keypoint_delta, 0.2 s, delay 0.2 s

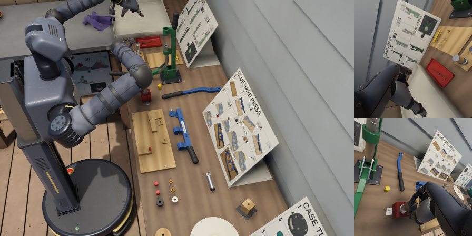R -149 1064 1156, 1 100 0, 95 -1 -31, 12, tips 10 28 124, 16 65 125, 7 45 63, -10 43 56, -22 42 51. L -242 979 1622, -2 89 45, -100 0 -5, 70, tips 15 12 123, 16 -102 125, 6 -43 75, -10 -40 66, -22 -39 59. Base. Camera 1172, 1 75 66, 100 -1 0

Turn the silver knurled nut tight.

R500498499504500499496500502t500499500i500501500m500500500r500500500l501499501 L500500500495500500504500500t501501500i500497499m500500500r500500500l501500499 B500500500
